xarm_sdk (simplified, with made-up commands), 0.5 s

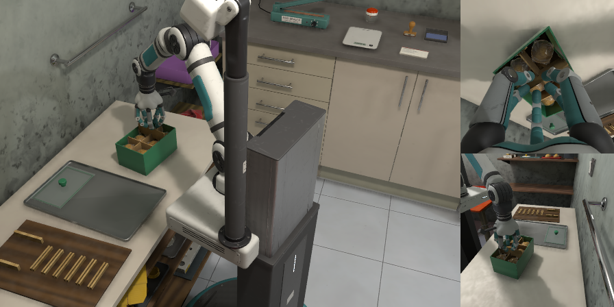R 597 -198 142, -1 1 -100, -6 100 1, 27, tips 0 -21 147, 23 -5 147, 14 16 147, -13 16 147, -22 -5 147. Base. Camera -548 920 1223, 45 -65 -62, -82 -57 0
arm.set_servo_cartesian([596.8, -198.0, 141.9, 179.6, -0.3, -176.4])
arm.set_gripper_position(144)
arm.move_thumb(0.0, -21.5, 146.6)
arm.move_index(22.8, -5.4, 147.4)
arm.move_middle(14.3, 16.1, 146.8)
arm.move_ring(-13.5, 16.2, 146.8)
arm.move_little(-22.3, -5.4, 147.2)
base.move(0.0, 0.0, 0.0)

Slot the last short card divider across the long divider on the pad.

arm.set_servo_cartesian([597.5, -207.5, 139.1, 180.0, -0.1, -176.4])
arm.set_gripper_position(142)
arm.move_thumb(0.0, -21.8, 146.4)
arm.move_index(19.8, -6.4, 146.7)
arm.move_middle(13.0, 17.0, 146.9)
arm.move_ring(-13.3, 16.6, 146.8)
arm.move_little(-20.4, -6.7, 146.3)
base.move(-0.1, -0.1, 0.0)
